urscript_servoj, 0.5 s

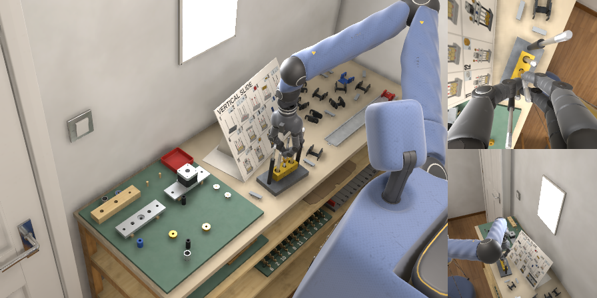R joints 134 49 -135 132 -71 17 -32, 555 -328 1000, -7 -7 -100, -96 -25 8, 0, tips 0 -10 176, 15 10 178, -15 5 175. Torso joints 663. Base. Camera -219 916 2334, 47 -56 -68, -73 -69 6
servoj([2.3381, 0.8535, -2.3542, 2.2985, -1.2332, 0.2903, -0.5503])
rq_move(255)
set_thumb([0.000, -0.010, 0.176])
set_index([0.015, 0.010, 0.178])
set_middle([-0.015, 0.005, 0.175])
set_torso([0.663])
set_base([0.000, 0.000, 0.0000])

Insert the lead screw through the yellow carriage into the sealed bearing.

servoj([2.3166, 0.8552, -2.3570, 2.2994, -1.2253, 0.2665, -0.5478])
set_thumb([0.000, -0.003, 0.173])
set_index([0.015, 0.000, 0.174])
set_middle([-0.015, 0.004, 0.175])
set_base([0.000, 0.000, 0.0001])
